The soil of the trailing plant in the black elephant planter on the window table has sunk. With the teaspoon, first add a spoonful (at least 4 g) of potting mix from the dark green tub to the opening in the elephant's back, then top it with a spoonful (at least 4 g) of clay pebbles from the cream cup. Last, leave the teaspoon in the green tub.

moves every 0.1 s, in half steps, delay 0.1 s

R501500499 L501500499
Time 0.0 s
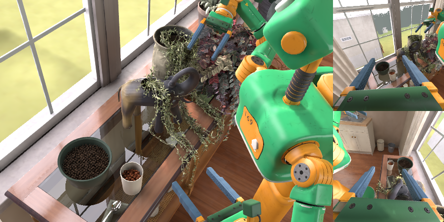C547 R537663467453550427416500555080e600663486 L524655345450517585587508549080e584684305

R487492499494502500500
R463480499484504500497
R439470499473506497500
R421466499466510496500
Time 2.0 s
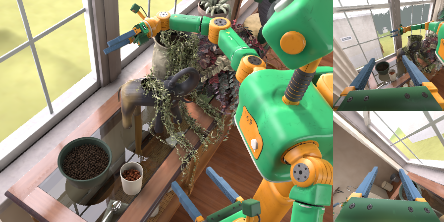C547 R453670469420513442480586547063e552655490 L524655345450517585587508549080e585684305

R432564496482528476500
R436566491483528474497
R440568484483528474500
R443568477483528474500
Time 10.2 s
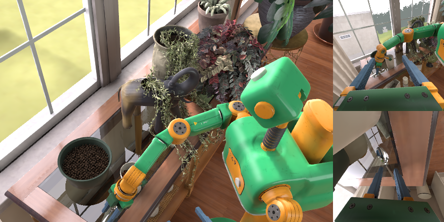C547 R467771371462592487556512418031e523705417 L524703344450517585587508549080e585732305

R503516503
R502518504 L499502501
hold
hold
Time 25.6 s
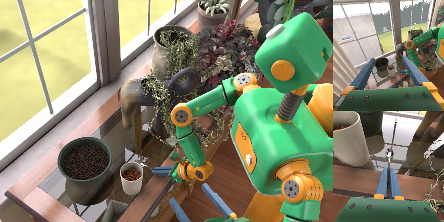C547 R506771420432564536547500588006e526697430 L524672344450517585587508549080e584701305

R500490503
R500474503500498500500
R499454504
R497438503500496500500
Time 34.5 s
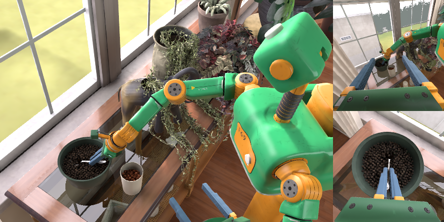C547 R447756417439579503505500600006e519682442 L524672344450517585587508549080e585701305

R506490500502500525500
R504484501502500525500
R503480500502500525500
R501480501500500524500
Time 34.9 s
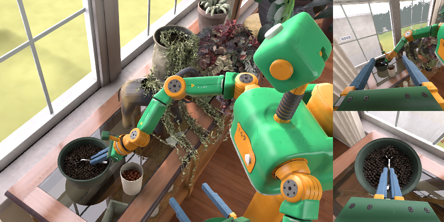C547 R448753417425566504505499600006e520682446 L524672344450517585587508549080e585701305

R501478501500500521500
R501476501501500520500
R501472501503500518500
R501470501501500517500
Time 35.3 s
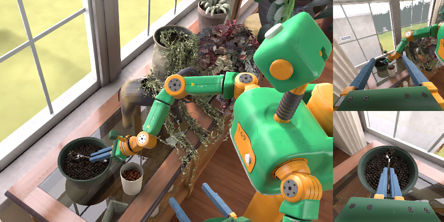C547 R448748417416555505505499600006e520683448 L524672344450517585587508549080e585701305

R501474501499500513500
R501480501499500510500
R501488501
hold
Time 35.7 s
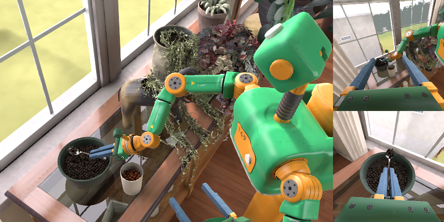C547 R448744417413549504505500600006e520683449 L524672344450517585587508549080e585701305

hold
hold
hold
hold
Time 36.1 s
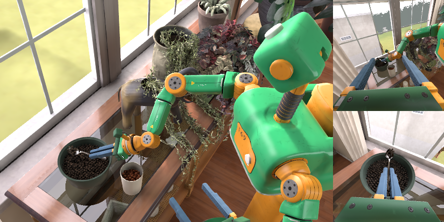C547 R448744417413549505505500600006e520683449 L524672344450517585587508549080e585701305

R513498503499500492500
R526496504499500480500
R536496505498500472500
R540496506499500465500
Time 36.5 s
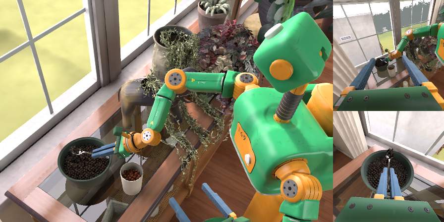C547 R452743417419559504505500600006e520678452 L524672344450517585587508549080e585701305

R539496508498500460500
R536496505498500460500
R530498502498500460500
R524498503498502460500
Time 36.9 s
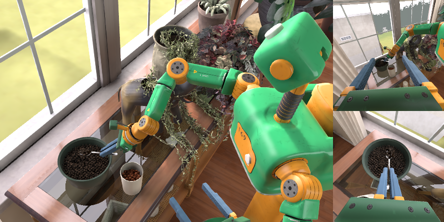C547 R459743418438579503505500600006e521671455 L524672344450517585587508549080e585701305

R517498502498502460500
R511498502499500462500
R507502501498500466500
R504508501497500470500
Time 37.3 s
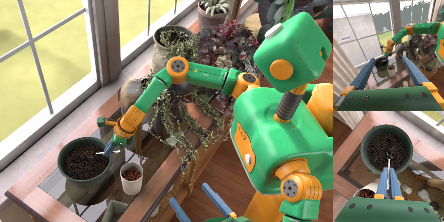C547 R461743418463593503505499600006e519670450 L524672344450517585587508549080e585701305

R500516500497500482500
R494522500
R487526502
R480524504
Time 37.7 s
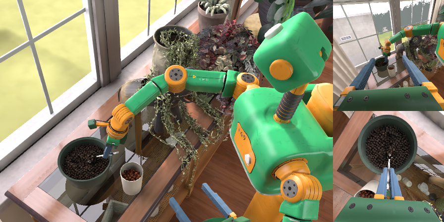C547 R460747418471596501505500600006e519674445 L524672344450517585587508549080e585701305

R478522504500500503500
R479518503502500507500
R479516503502500510500
R478516504502500513500
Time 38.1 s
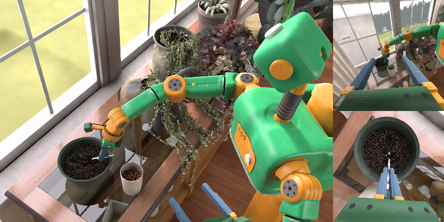C547 R455752418468595502505500600006e519679439 L524672344450517585587508549080e585701305

R476514503501500514500
R478514504501500514500
R478512504501500514500
R480510504500500516500
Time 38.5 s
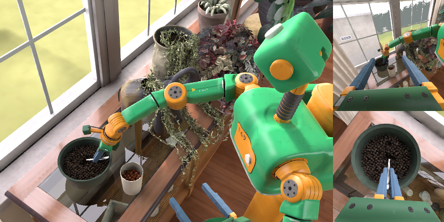C547 R450755419459591503506500600006e520684435 L524672344450517585587508549080e585701305

R485508502500500516500
R489506504501500517500
R495504503501500517500
R503502503501498520500
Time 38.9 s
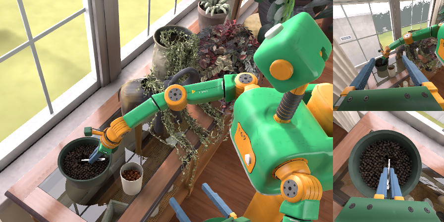C547 R446757419449586503506500600006e520684438 L524672344450517585587508549080e585701305

R509500502500498521500
R510498501500500521500
R508494499500500521500e501504523
R506490500501500523500
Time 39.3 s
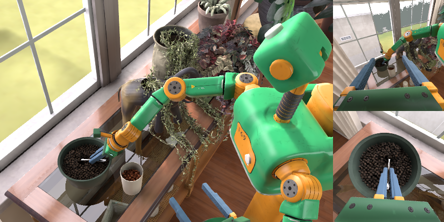C547 R447756419434575503505500600006e519682444 L524672344450517585587508549080e585701305

R504488501500500524500
R504486501500500524500
R504482501501500523500
R504478501501500520500
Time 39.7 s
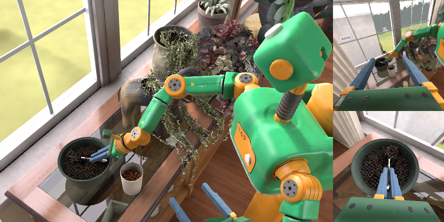C547 R448753419424565504505500600006e520683448 L524672344450517585587508549080e585701305

R504478501500500518500
R504476501501500517500
R503474500501500517500
R501470501500500516500
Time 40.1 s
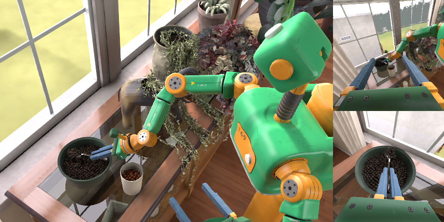C547 R448748419416554504505500600006e521684450 L524672344450517585587508549080e585701305

R501474501499500513500
R501480501501500508500
R501490501500500506500
hold
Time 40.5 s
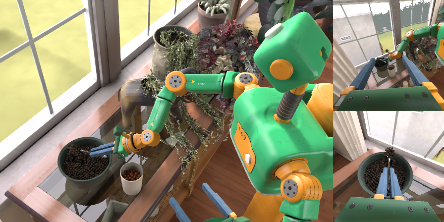C547 R448744419413549504505500600006e521683452 L524672344450517585587508549080e585701305

R503500503
hold
hold
R506494502500504500500
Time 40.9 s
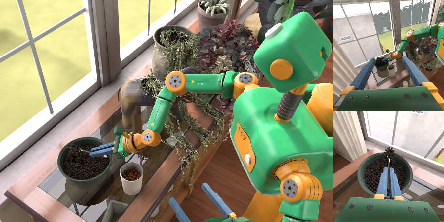C547 R448744419413548504505501600006e521684452 L524672344450517585587508549080e585701305

R510488506501508501500
R518480513501514501500
R524474518500518500500
R528466522500524500500
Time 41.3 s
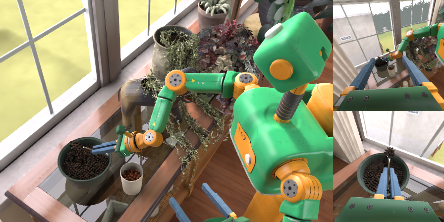C547 R451740421413548512514500599006e521682453 L524672344450517585587508549080e585701305

R530462527500530500500
R534456530500536500500
R537454533500538500500
R539454534501540501500
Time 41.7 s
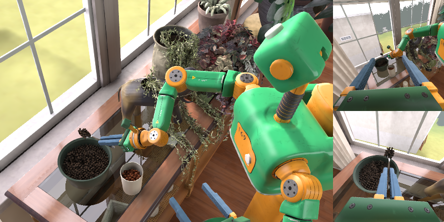C547 R458732427419549531536500593006e520678452 L524672344450517585587508549080e585701305

R538456536501542501500
R536458537501542501500
R535458539500542500500
R534462540500540500500
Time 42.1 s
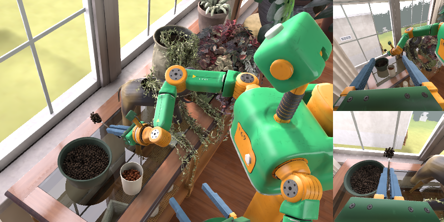C547 R466722435433549555564500577006e519676449 L524672344450517585587508549080e585701305

R534466540500542500500e494476479
R532470542501542501500e494470476
R529470542501542501500e497468479 Le497498500
R529472542500542500500e499466480
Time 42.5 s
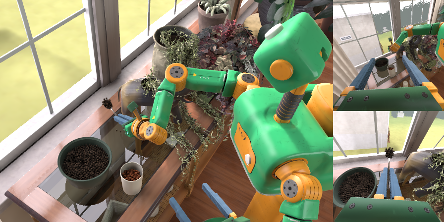C547 R471717442449548571581500559006e519670446 L524671344450517585587508549080e585701305

R530474545500542500500e500468484
R528474546500540500500e501472487
R528476546500540500500e502474489
R526478547500540500500e501482487
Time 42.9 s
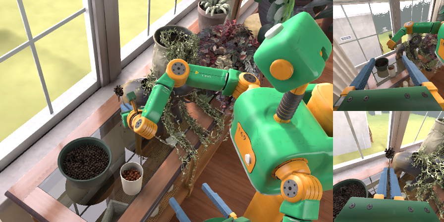C547 R477711451472549583595500533006e519664444 L524672344450517585587508549080e585701305

R526480547501540501500e501490490
R524486545501538501500e500500494
R521492543501536501500e499504492
R518500540499532501500
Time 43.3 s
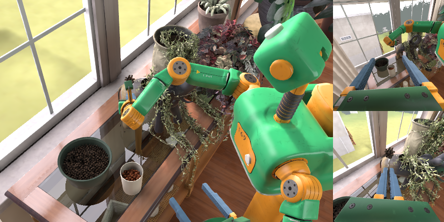C547 R481708461496549587600500505006e519663443 L524672344450517585587508549080e585701305

R516506536497528503500
R515510535499526504500
R513510530498522506500
R510508522498516506500
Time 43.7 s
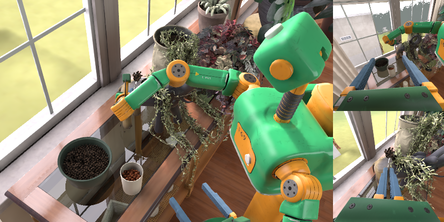C547 R484710467511550586599502485006e519666443 L524672344450517585587508549080e585701305

R508506515497510503500
R506504508499506501500
hold
hold
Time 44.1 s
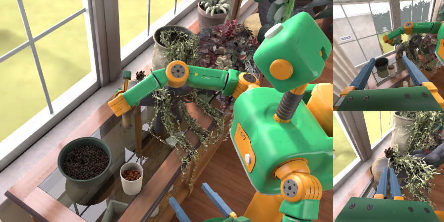C547 R484711469515552584598504480006e519666444 L524672345450517585587508549080e585701305

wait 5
R504500501
hold
hold
R503498503500500506500
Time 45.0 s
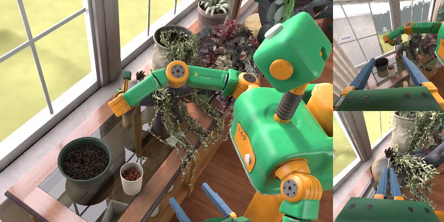C547 R484711469515552584598504480006e519666444 L524672344450517585587508549080e585701305

R502498504501502511500
R500500506500504521500
R499500507500504530500
R499498507501504533500
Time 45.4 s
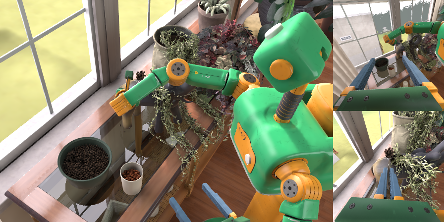C547 R484711470510553584597515479006e519665448 L524672344450517585587508549080e585701305

R499498507501506533500
R498498506501506533500
R496496504502506534500
R496496504502508534500e505492510
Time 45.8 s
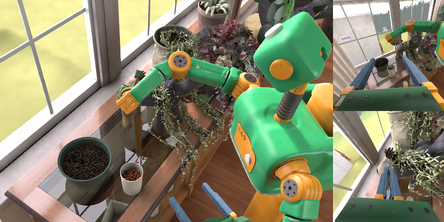C547 R483711471500553585589538476006e521663453 L524672345450517585587508549080e584701305

R496496504502508534500
R496496504502506534500
R497496503503506532500
R500496503503506524500
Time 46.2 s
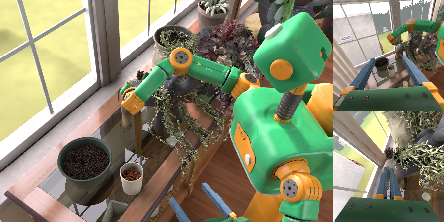C547 R481710472491551586576559473006e522662455 L524672344450517585587508549080e584701305

R500496503502504515500
R500498503501502508500
hold
hold
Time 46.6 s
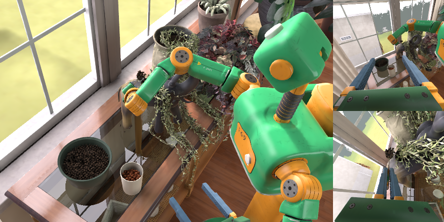C547 R481709472488549586569567471006e522662456 L524672344450517585587508549080e584701305

hold
hold
hold
hold
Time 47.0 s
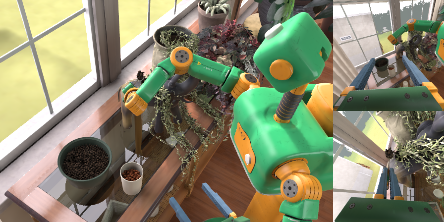C547 R481709472488549586569567471006e522662456 L524672345450517585587508549080e584701305

hold
R501498501501502508500
R501496501500504516500
R500494503501506523500
R500494503503508530500
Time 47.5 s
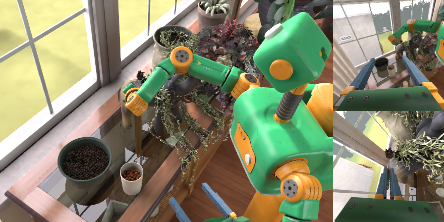C547 R481709472486548587563571470006e522662456 L524672345450517585587508549080e584701305

R503496503506508532500
R503496503508506531500
R504496504510504531500e495500488
R504496501512504532500
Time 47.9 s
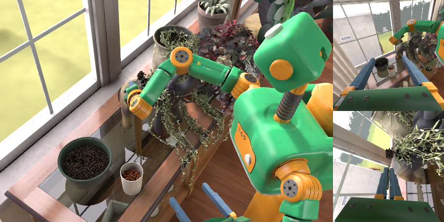C547 R481708473481540589544585471006e522663456 L524672345450517585587508549080e584701305

R506496500513504533500e493498478
R506498500513504533500e491500471
R506498500515504532500e492500469
R506496500512504529500e491506468
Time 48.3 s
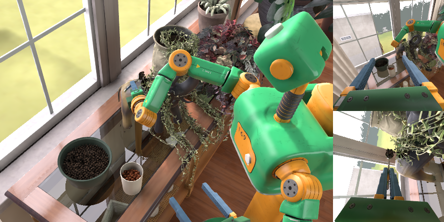C547 R481707473474525593521596480006e520663451 L524672345450517585587508549080e584701305

R506496500509504526500e494502473
R506496500507504522500
R507494501502502515500e498500487
R509492502498502509500
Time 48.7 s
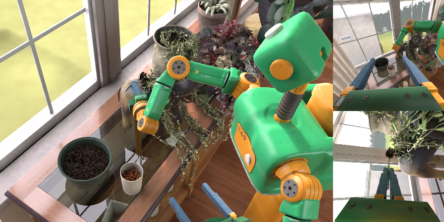C547 R482707472474514595503599486006e520663447 L524672344450517585587508549080e584701305

R510484501492500506500
R510478501489500506500e508470512
R510478501488500505500
R509482502492502503500
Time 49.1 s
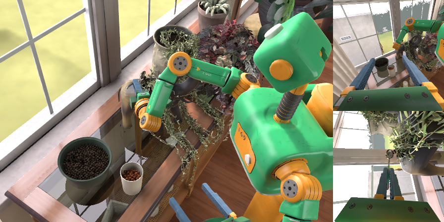C547 R483703472472519594499598480006e521658450 L524671344450517585587508549080e585701305

R506490502496502502500
hold
hold
hold
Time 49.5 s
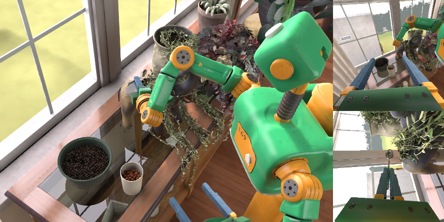C547 R484701472473522594497597477006e522657451 L524672344450517585587508549080e585701305

hold
hold
hold
hold
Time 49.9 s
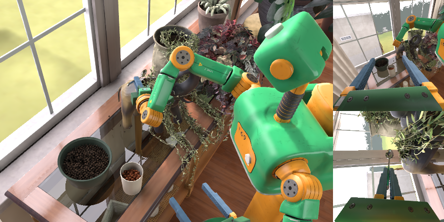C547 R484701472473522594497597477006e522657451 L524672344450517585587508549080e585701305

hold
hold
hold
hold
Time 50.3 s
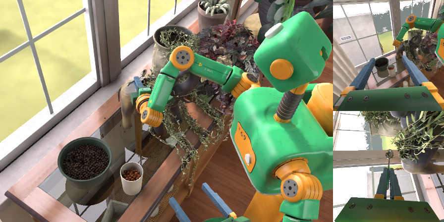C547 R484701472473522594497597477006e522657451 L524672344450517585587508549080e585701305

hold
hold
hold
hold
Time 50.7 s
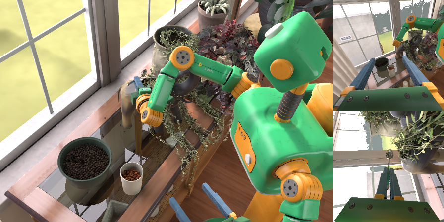C547 R484701472473522594497597477006e522657451 L524672344450517585587508549080e585701305

hold
hold
hold
hold
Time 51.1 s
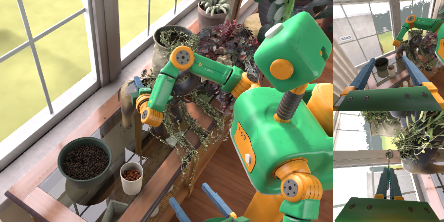C547 R484701472473522594497597477006e522657451 L524672344450517585587508549080e585701305

hold
hold
hold
hold
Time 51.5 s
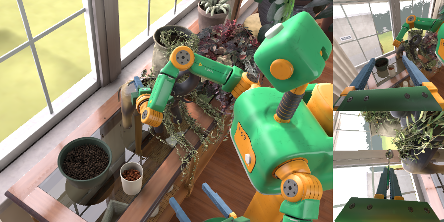C547 R484701472473522594497597477006e522657451 L524672344450517585587508549080e585701305

hold
hold
hold
hold
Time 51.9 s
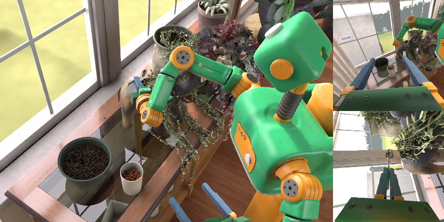C547 R484701472473522594497597477006e522657451 L524672344450517585587508549080e585701305

hold
hold
hold
hold
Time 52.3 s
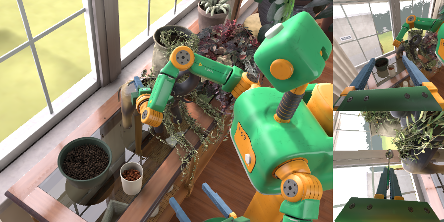C547 R484701472473522594497597477006e522657451 L524672344450517585587508549080e585701305

hold
hold
hold
hold
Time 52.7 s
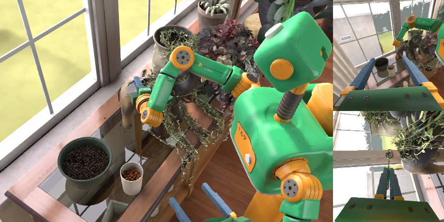C547 R484701472473522594497597477006e522657451 L524672344450517585587508549080e585701305

hold
hold
hold
hold
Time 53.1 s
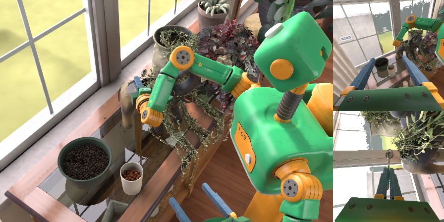C547 R484701472473522594497597477006e522657451 L524672344450517585587508549080e585701305

hold
hold
hold
hold
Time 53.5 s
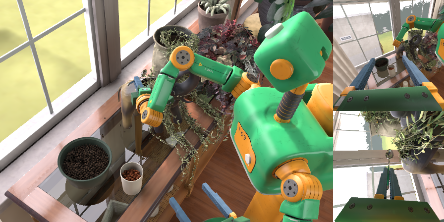C547 R484701472473522594497597477006e522657451 L524672344450517585587508549080e585701305

hold
hold
hold
hold
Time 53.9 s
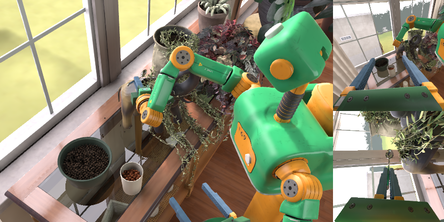C547 R484701472473522594497597477006e522657451 L524672344450517585587508549080e585701305

hold
hold
hold
hold
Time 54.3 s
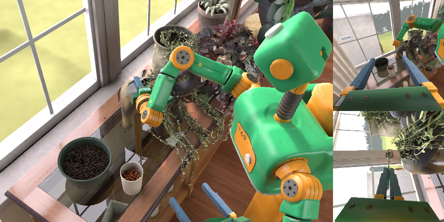C547 R484701472473522594497597477006e522657451 L524672344450517585587508549080e585701305

hold
hold
hold
hold
